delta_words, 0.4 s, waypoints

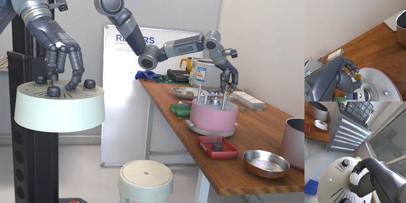R -189 154 631, 0 100 0, 89 0 -45, 32, tips 14 23 124, 23 69 125, 6 71 125, -10 43 56, -22 42 51. L 355 269 1221, 0 100 0, -86 0 -51, 22, tips 15 -28 124, 24 -65 125, 7 -66 125, -10 -40 63, -22 -39 59. Base. Camera 460, 2 28 96, 100 -9 0

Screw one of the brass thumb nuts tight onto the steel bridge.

R up 1 away 1 close 14t502527491i498488497m500487496r500500500l501499501 L down 3 ccw 7 open 1t500500500i500500500m500501500r500500503l500500501 B500500500
